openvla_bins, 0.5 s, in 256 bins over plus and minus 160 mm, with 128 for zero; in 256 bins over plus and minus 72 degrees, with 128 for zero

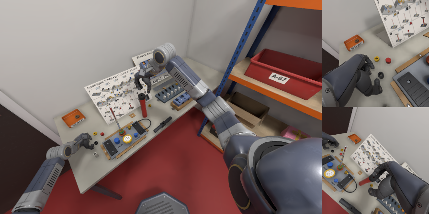R -88 -94 628, 0 67 74, -82 -43 39, 39, tips 15 20 125, 24 74 125, 6 73 125, -10 40 66, -21 39 60. L -434 227 759, 29 50 82, 54 62 -57, 20, tips 17 -23 106, 17 -72 108, 6 -43 74, -9 -40 66, -21 -39 59. Base. Camera 1499, 0 -67 -74

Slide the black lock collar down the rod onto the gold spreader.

128 128 128 128 128 128 103 128 128 128 128 128 128 128 128 128 128 128 128 128 128 128 137 136 146 128 128 128 49 128 128 128 128 129 128 128 128 128 128 128 128 128 128 128 128 128 128
